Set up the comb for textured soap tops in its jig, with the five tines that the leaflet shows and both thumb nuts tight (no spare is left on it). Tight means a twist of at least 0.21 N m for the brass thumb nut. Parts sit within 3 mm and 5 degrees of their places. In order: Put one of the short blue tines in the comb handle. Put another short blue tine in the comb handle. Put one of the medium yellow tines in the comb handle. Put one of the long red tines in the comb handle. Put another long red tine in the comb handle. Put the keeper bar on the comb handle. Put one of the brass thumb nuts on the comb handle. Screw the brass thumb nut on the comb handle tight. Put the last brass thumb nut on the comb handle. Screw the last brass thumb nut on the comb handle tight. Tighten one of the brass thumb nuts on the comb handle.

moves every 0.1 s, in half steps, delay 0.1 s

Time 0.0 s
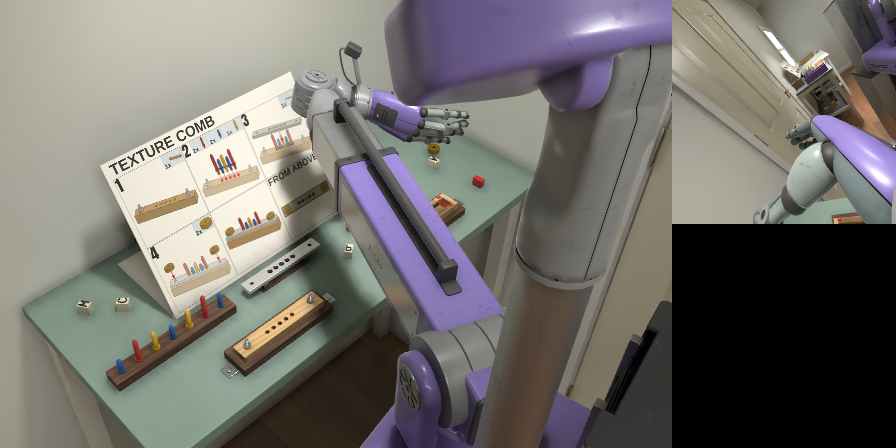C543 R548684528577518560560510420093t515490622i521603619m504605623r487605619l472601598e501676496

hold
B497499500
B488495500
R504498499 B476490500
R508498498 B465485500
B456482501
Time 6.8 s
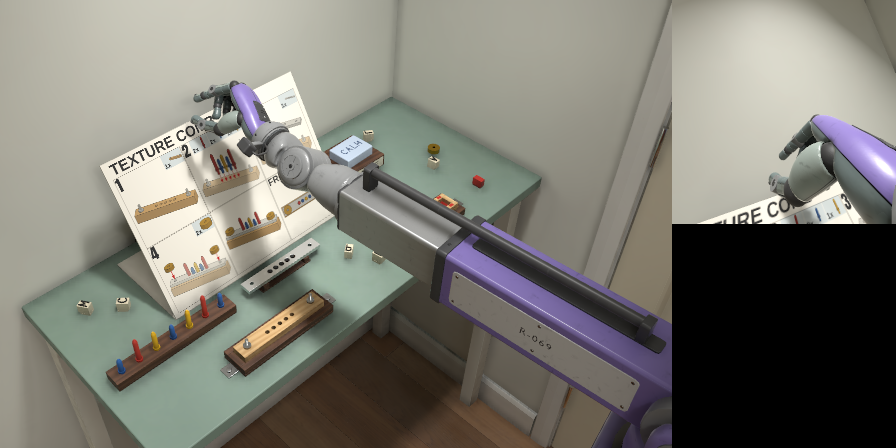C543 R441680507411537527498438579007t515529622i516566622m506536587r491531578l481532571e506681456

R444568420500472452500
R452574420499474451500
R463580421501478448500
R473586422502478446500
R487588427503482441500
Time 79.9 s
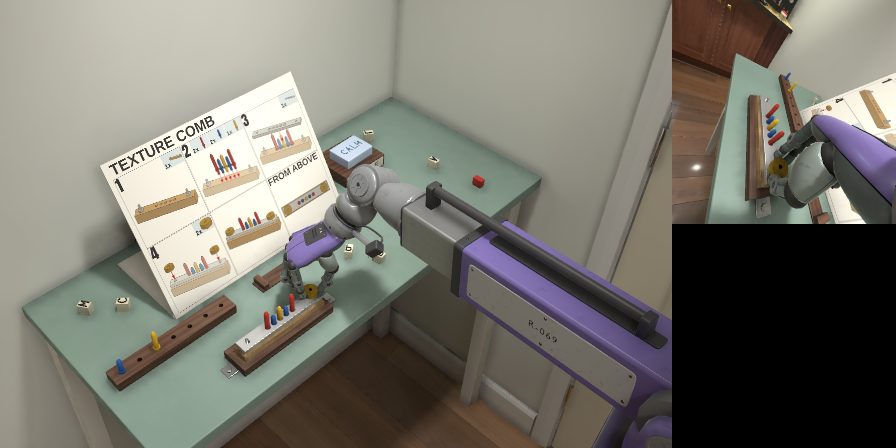C543 R490742469501600499400500492020t514527622i524562623m506563622r492529564l483531556e533690458

R501500502500604500500i498492498m500494498
R501500502502618499500t503515495
R501500502502620499500
R500500500502618501500
R501500502502616501500
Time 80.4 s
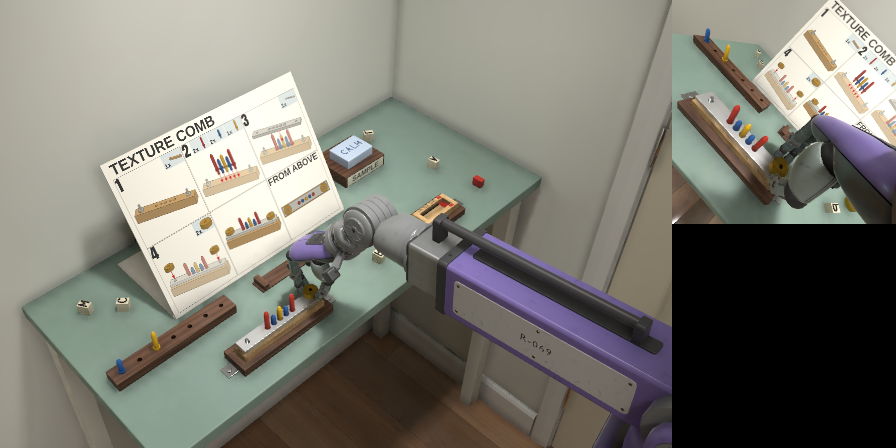C543 R490742469500600498436501577020t514528622i524562623m506563623r492529564l483531556e531689437

R501500502504618499500
R501500502503620497500
R501500502502622499500
R502500501502602499500
R502498501501558498500
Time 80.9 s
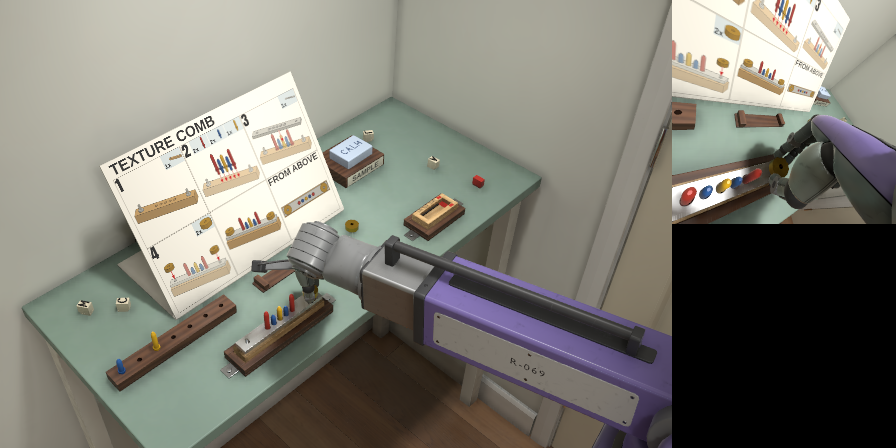C543 R490742470499600499517501598020t514528622i524562623m506563623r492529564l483531556e511690429

R501498502501522498500
hold
Rt503510498i499494499m500496499
R502500499t503508498i499495499
R502500499500498500500t501503499i500498499m500499499r500500499
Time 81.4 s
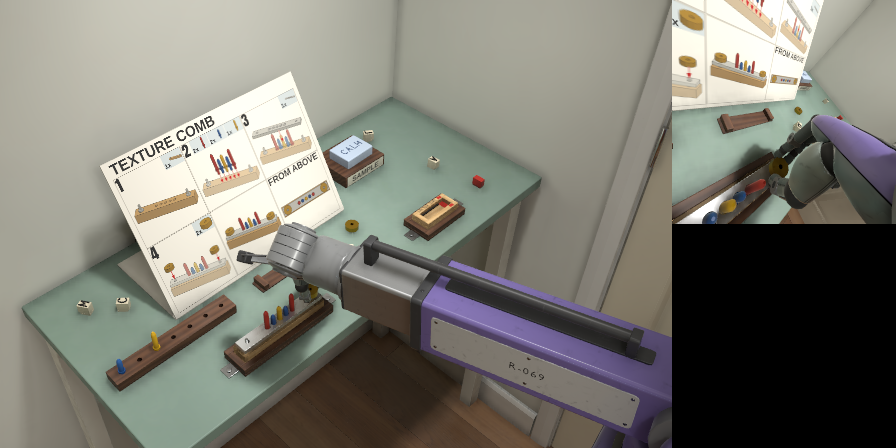C543 R490742470500600500527500596021t514527622i524562623m506563623r492529564l483531556e508690429

R501500498499492498500t500501500i500501500m500500499r500499500l500499500
R501500498499458498500t500500499m500501500r499500500l499500500
R501502498498416501500i500501500m500501500r500501500l500501500
R504500499498388501500t500499500i500502500m500501500r500501500l501501500
R504498499501382502500t500497500i500503500m500502500l501500500
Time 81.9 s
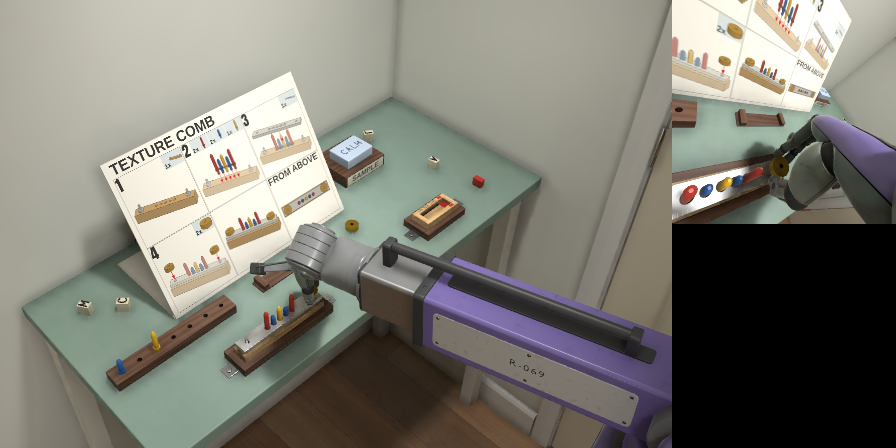C543 R490742469501600499480501598024t514526621i524565623m506566623r492529565l483532556e520690429

R502496499501384502500i500503499m500502500
R502496501501384504500t500499500
R503496503499382504500t500501500i500500499
R503496503499382504500i500501500m500502500r500500503l500499504
R501496502499380502500l500500504
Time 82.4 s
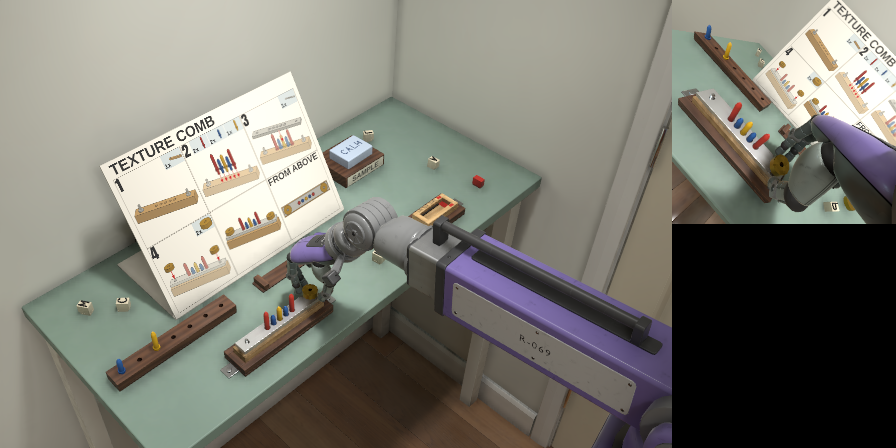C543 R491742469502600500408502538028t514525621i524568622m506568623r492529565l483531557e535690444

R501496502499382502500r499500503l500500508
R501496502499416502500i499501500r499500503l500500505
R501496502499460502500r499500503l500499506
R502498499r500501503l500500505
R502498499498498501500r500501503
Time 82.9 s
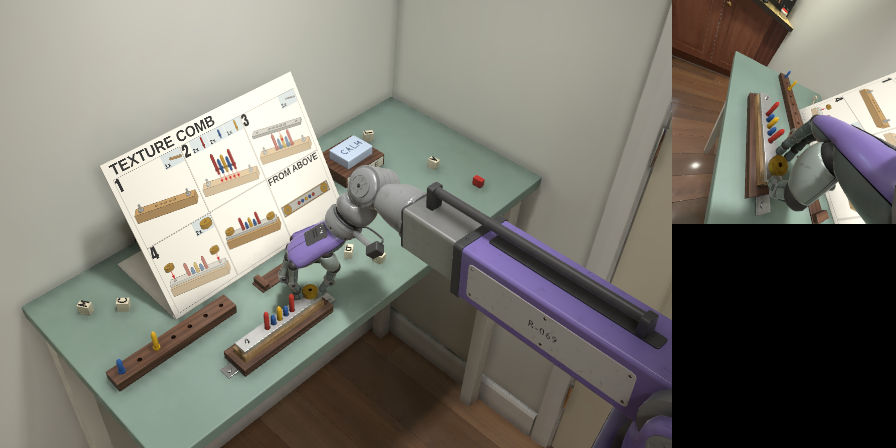C543 R490742469500600501402501482030t514525621i523569623m506569623r492530573l482530565e533690459

Rr500501503
Rr500501503l500501502
Rt501502500i500499500m500497500r500501503l500502504
Rt501504500i500497500m500495500
Rm500495500
Rt500503501i500497500m500495500
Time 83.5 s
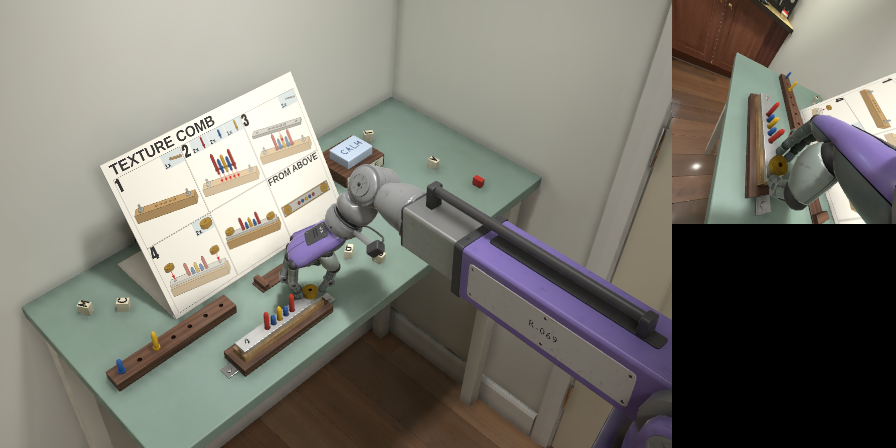C543 R490742469500600500402500481024t515527621i523568623m506566623r492532578l482532570e533690459

Rt500499500i500501500m500499499
Rt500504499i500499500m500497499r500499499
Rt501510497i500497499m500495498r500499496l501499497
Rt501511497i500495499m500494498l502499496
R502500499500516500500r500499496
R502500499500558500500t501511497i499495499m500493498r500499496l502499496
R502500499500598500500r500499496l501499496
R502500499500616500500r500499496l501499496
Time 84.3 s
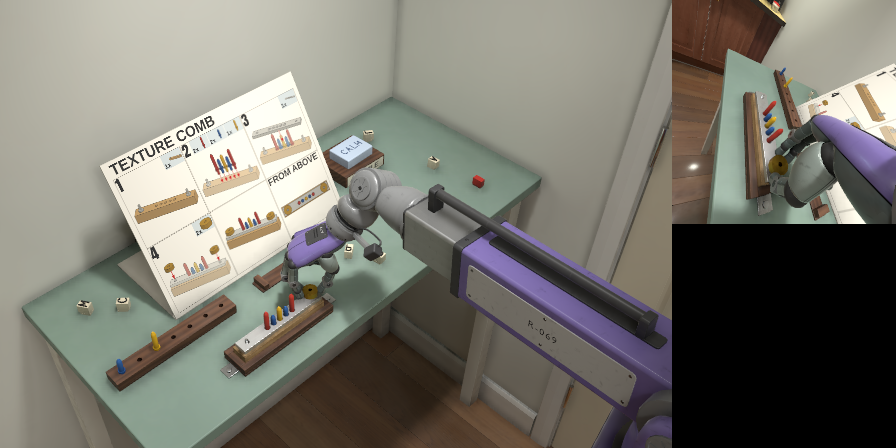C543 R490742469501600500400501505021t515529621i524566622m507564623r492530573l483531564e535690451

R501498498502620499500r500499496l501500496
R501498498502618499500r500499496
R499500498504616501500r500499496l500500498
R500500500504618501500t502511497m499493497r500499496l500500498
R498498501504620499500
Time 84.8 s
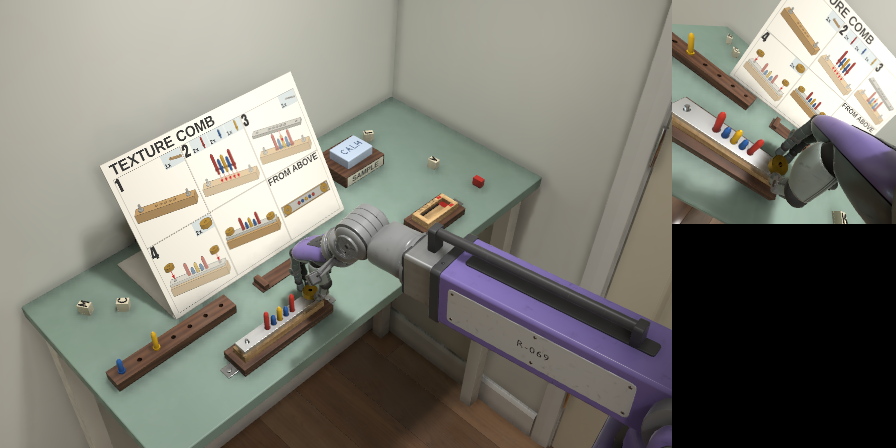C543 R491742469500600499448501586021t514529621i523566622m507564623r492528568l484530559e526690431

R499498502502622499500
R499498502501608498500t503511497r499500497l500501499
R501498502501568498500
R500498500501528498500
hold
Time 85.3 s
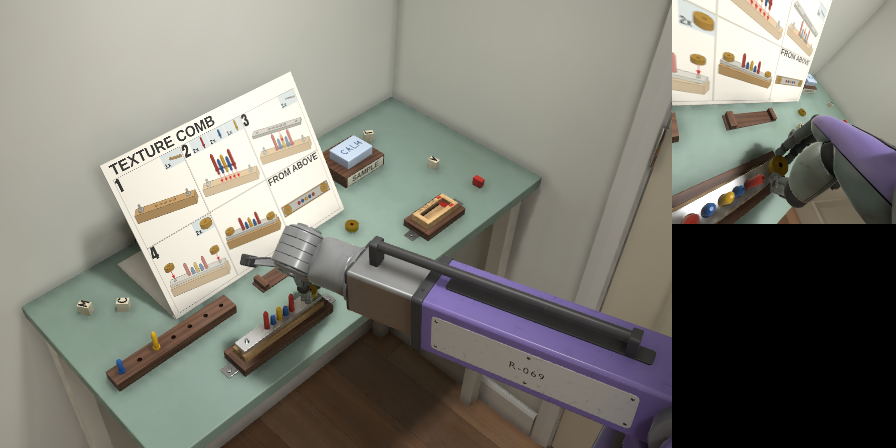C543 R490742469500600500526500597021t515529622i523566622m506564623r492528564l483531556e509690429

hold
R501498502500498500500t502510497i500496500m500495498r500501499
R501498502500490500500t501505499i500498500m500498499r500500499
R501498502500454500500t500499500i500500499m500501500r500499500
R500500500500414500500i500501500r500499500
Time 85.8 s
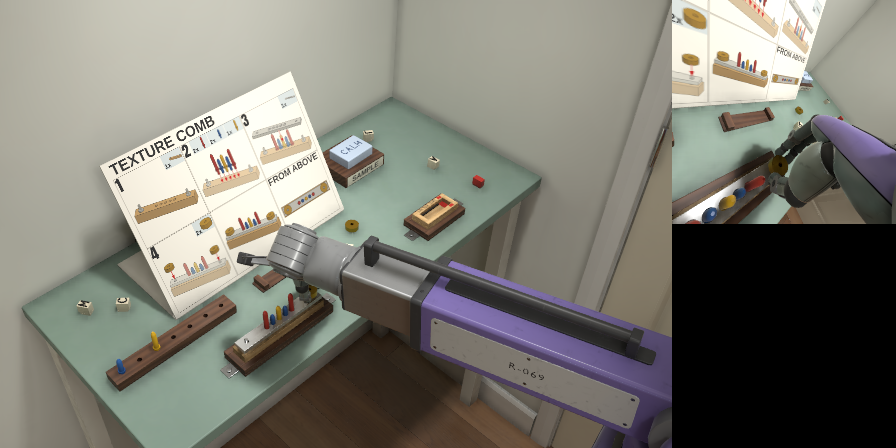C543 R490742469500600500521500598022t515529622i524566623m506565623r492528564l483531556e511690429

R502500499501388502500t500499500i500501500
R502498499501382502500i500502500m500501500
R504496501501382502500t500499500r500501500
R502496501501384502500
R503498503499382502500i500499500
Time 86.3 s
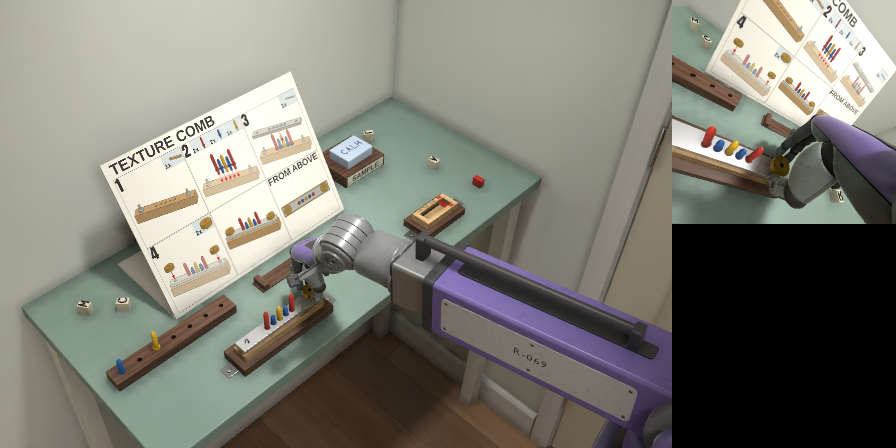C543 R490742469502600500435501576026t515527622i524568622m506567623r492528565l483531556e531690436

R503498503499382504500i500498500
R502496501499380504500
R500496500499384502500
R501496502497420503500
R501498502497462503500
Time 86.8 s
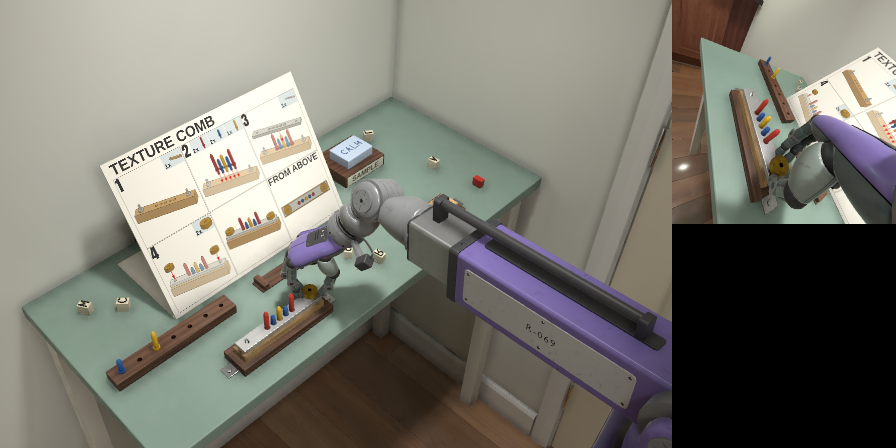C543 R490742469500600501401501485026t515526622i524567622m506567623r492528565l483531556e533690458

hold
R502498499
hold
Rt500503500i500503501m500497500r499503513l499501514
Rt500505500m500495500
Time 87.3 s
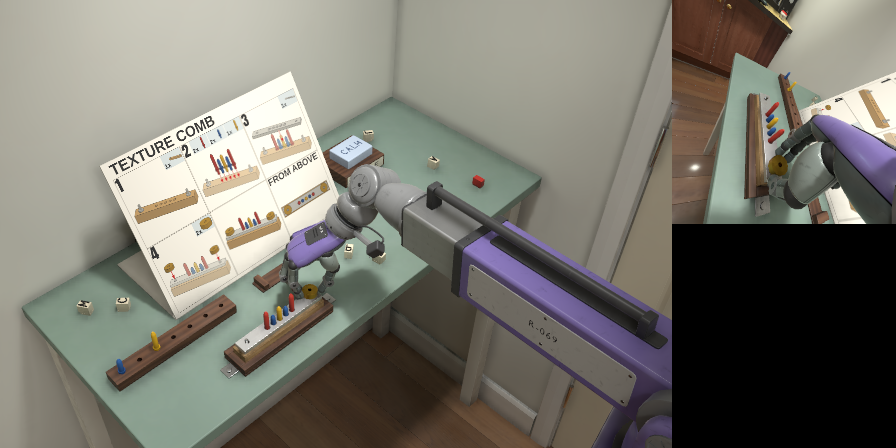C543 R490742470500600500402500482025t515527622i524568623m506566623r492530573l482531564e533690459

Rm500495500
Rt500503499i500497499m500499499r500501502
Rt500507498i500494499m500497498r500499497l501500499
Rt501511496i499493498m500494497r500499496l502499496
R502498499500520500500i499495499r500499496
R501500498499562498500t501508498i499497500m500495499r500499496l502499496
R501500498499600498500r500499496l501499496
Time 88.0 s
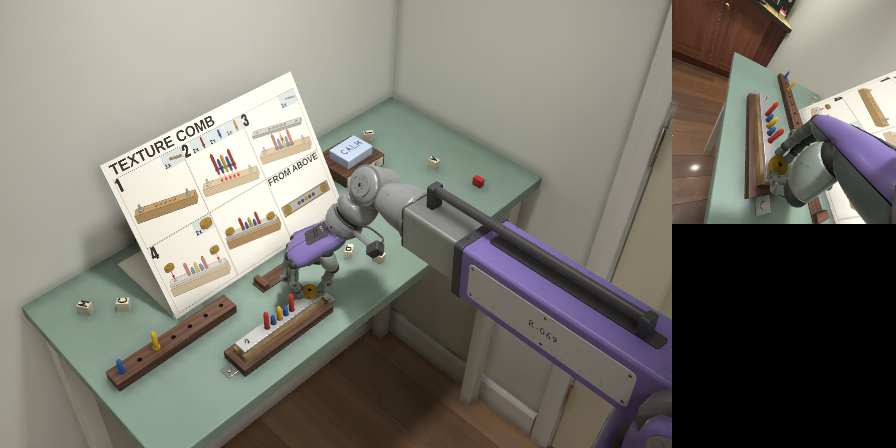C543 R490742470500600500400500490021t515529622i523566622m506564623r491530575l483531566e534690455

R501498498502616499500t501509497i500496499m500495498r500499496l501499496
R501498498502618501500t502511497i500495499m500494498r500499496l501500497
R499498498502618501500t503512497r500499496l501500497
R500498500502618501500r500499496
R498498501502618499500i499495499m499493498r500499496l500500498
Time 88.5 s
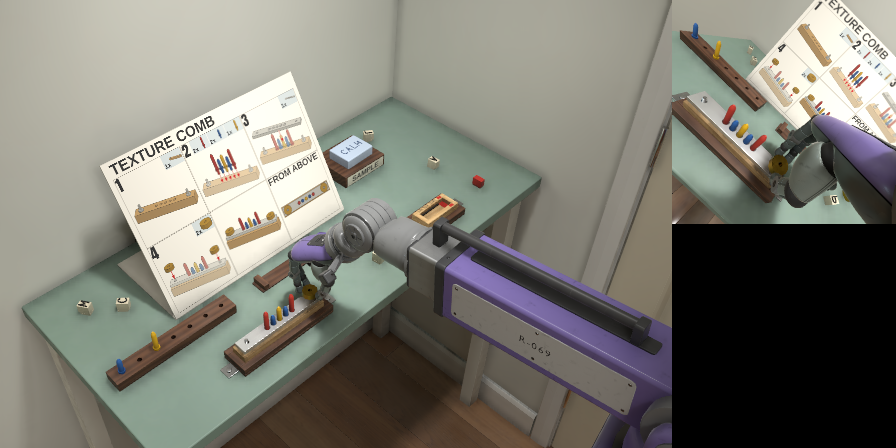C543 R491742469500600498435501576021t514529622i524566623m506564623r492529569l484530560e529690434

R498498501504620499500r500500496l500501499
R498498501503622497500
R499498502503606497500t504512496r500500497l500501499
R499498502501564498500
R501498502
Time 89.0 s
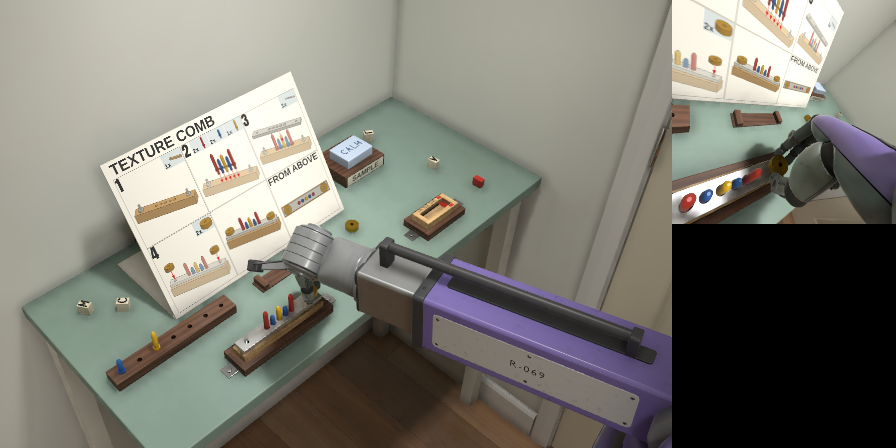C543 R490742469500600500524500597020t515529622i524566623m505563623r492528565l483531557e509690429

Rm500495498r500501497
hold
Rt502508498i499496499m500496498r500500498
Rt501503499i500498499m500498499r500499500
R502500499500496500500t500499500i501500500m500500501r500500501
R502500499500462500500i500501500m500501500r500500501
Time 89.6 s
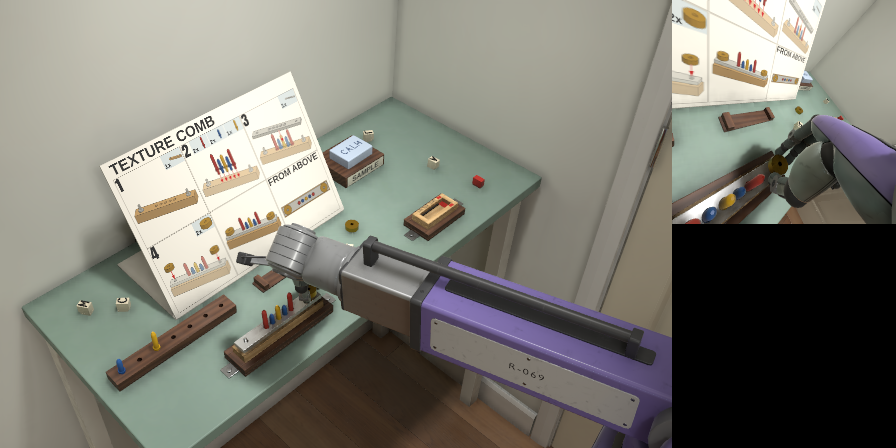C543 R490742469500600500525500597022t515528622i524567623m505564623r492528565l483531557e508690429

R502500499500420500500
R502498499501390502500t500499500i499501500m500501499
R502498499501382502500t500498500i500503500m500502500
R502496501501384502500i500502500m500502500
R502496501501386502500
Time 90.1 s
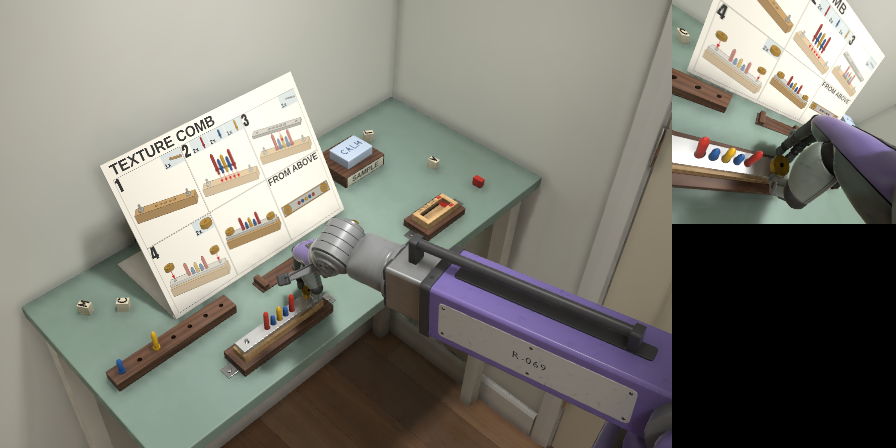C543 R490742469502600500446501584027t515526622i524569623m505567623r492528565l483531557e527690432

R502496501499384504500i500499500
R502498501499382504500m500502500r500500503l500500505
R503496503499380504500i500500501m501502500r499501506
R501496502499382502500i500501500l499501509
R501496502497412503500l499501506
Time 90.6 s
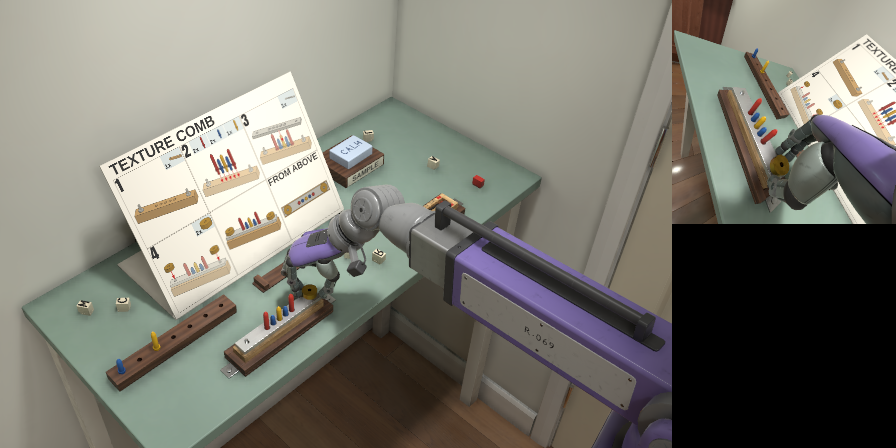C543 R490742469501600501400501502029t515526622i524569623m506569623r492529571l482531562e535690453

R501498502497454503500r500501503
Rr500501503l500501502
R502498499r500501503l500501502
Rr500501503l500501502
Rt500502500i500499500m500497500r500501503l501500504
Rt500505500i500496500m500494500
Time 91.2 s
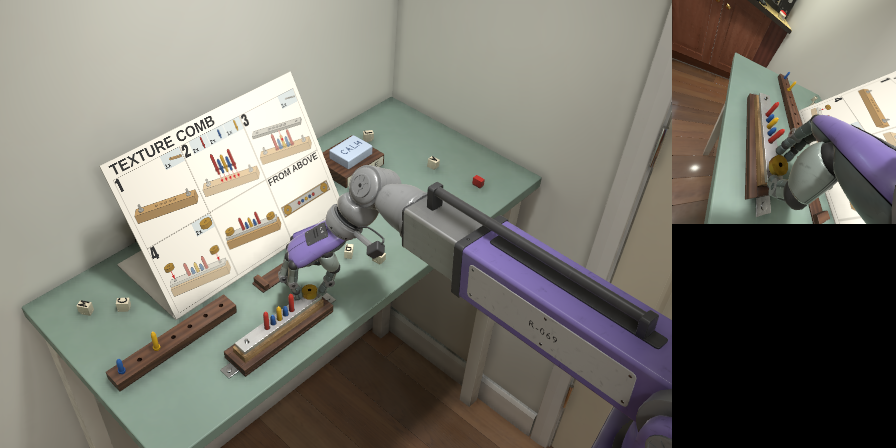C543 R490742469499600500402499482027t515526622i524569623m506568623r492531577l482532569e534690459

hold
Rt500501500i500496500m500494500
Rt500499500i500496500m500500499
Rt500504499i499499500m500497499
Rt501510497i499498499m500495498r500499497l500500498
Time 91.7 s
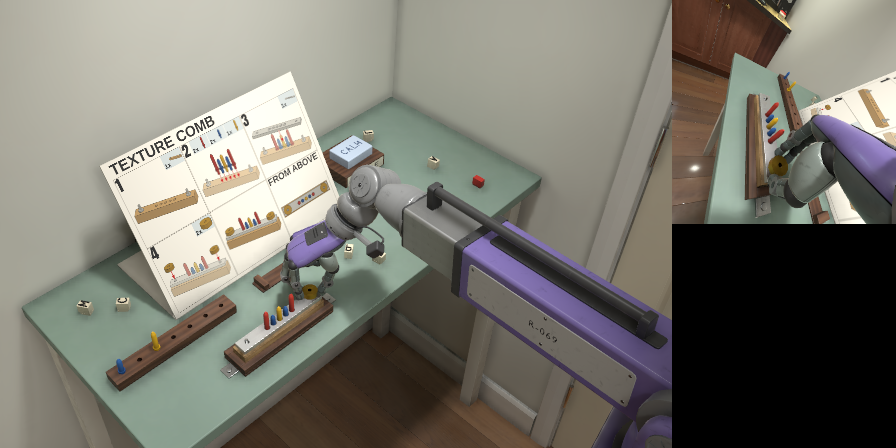C543 R490742469499600500402499482023t515527622i524566623m506565623r492531578l482532570e533690459

Rt501511497m500494498r500499496l501499496
R502498499500512500500t500509497i500497499r500499496
R502500499499552498500t500509498r500499496l502500496
R501500498499594498500r500499496l502500496
R501498498502616499500i499496499r500499496l501500496
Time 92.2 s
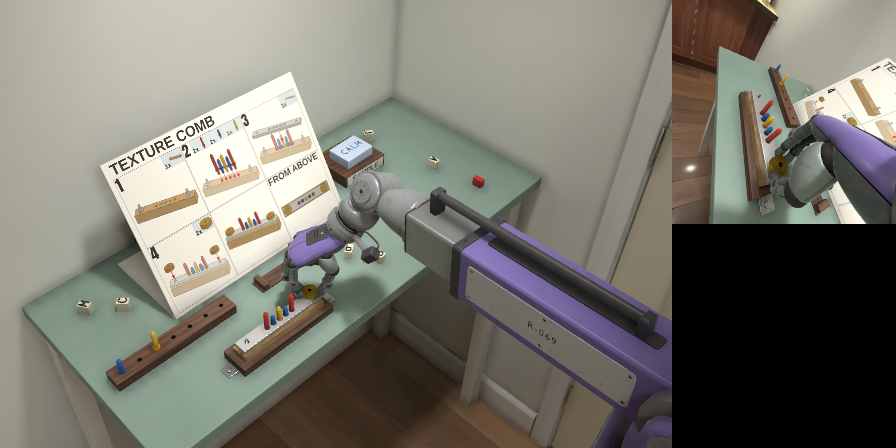C543 R490742469501600499403501523021t514529622i524566623m507565623r492530572l484531563e535690451

R501498498502620501500t502511497m499493498r500499496l501499496
R500498500502618501500t503512496i499495499r500499496l500499496
R500498500502616499500r500499496
R500498500504616499500r500499496l500500498
R500498500504620499500m500493497r500500496
